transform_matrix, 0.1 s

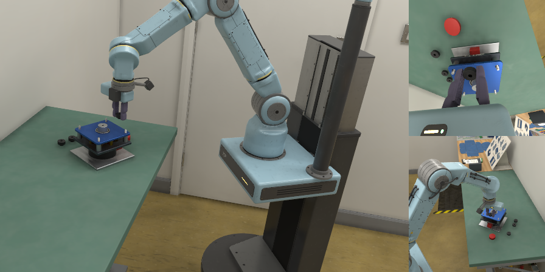R 572 1 120, 0 -1 -100, -54 84 0, 23. Base. Camera 825 1254 692, -35 -83 -44, -93 34 11
matrix: -0.842 -0.539 -0.003 0.572 -0.539 0.842 -0.005 0.001 0.005 -0.003 -1.000 0.120; gripper: 0.023
base: 0.000 0.000 0.000

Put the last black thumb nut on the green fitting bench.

matrix: -0.842 -0.539 -0.002 0.580 -0.539 0.842 -0.006 -0.049 0.005 -0.003 -1.000 0.105; gripper: 0.017
